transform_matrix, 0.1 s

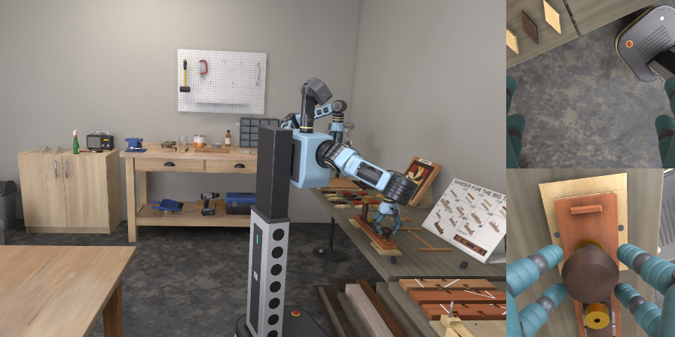R 350 -250 84, 0 0 -100, -92 39 0, 41, tips 18 -29 131, 19 28 131, -19 28 131, -19 -29 131. L 388 246 386, 0 0 -100, -65 -76 0, 112, tips 18 66 131, 19 -66 131, -19 -66 131, -19 66 131. Base. Camera -748 -1399 660, 36 91 -21, 93 -36 4
right matrix: -0.394 -0.919 0.000 0.350 -0.919 0.394 0.000 -0.250 0.000 0.000 -1.000 0.084; gripper: 0.041; thumb: 0.018 -0.029 0.131; index: 0.019 0.028 0.131; middle: -0.019 0.028 0.131; ring: -0.019 -0.029 0.131
left matrix: 0.757 -0.654 0.001 0.388 -0.654 -0.757 0.002 0.246 -0.001 -0.002 -1.000 0.386; gripper: 0.112; thumb: 0.018 0.066 0.131; index: 0.019 -0.066 0.131; middle: -0.019 -0.066 0.131; ring: -0.019 0.066 0.131
base: 0.000 0.000 0.000

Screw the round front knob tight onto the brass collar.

right matrix: 0.281 -0.960 0.000 0.349 -0.960 -0.281 0.000 -0.250 0.000 0.000 -1.000 0.084; index: 0.019 0.029 0.131
left matrix: 0.757 -0.654 0.000 0.388 -0.654 -0.757 0.002 0.247 -0.001 -0.001 -1.000 0.386; gripper: 0.111
base: 0.000 0.000 -0.001
